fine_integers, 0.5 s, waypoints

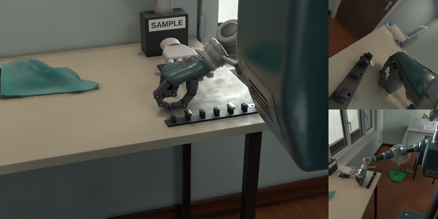R 574 121 2, 6 33 -94, -15 94 32, 0, tips 18 36 106, 19 56 107, 6 45 63, -10 43 56, -22 42 51. Base. Camera -444 300 534, 88 -15 -46, -17 -98 -2
57409,12117,215,-2076,30077,5089,0,1751,3608,10593,1884,5619,10722,607,4542,6292,-1018,4300,5635,-2195,4178,5111,0,0,0

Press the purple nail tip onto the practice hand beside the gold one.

57457,11301,188,-1364,29994,5030,111,1749,3501,10593,1785,5862,10724,609,4440,7053,-1009,4124,6136,-2093,3858,5780,-1,-8,1
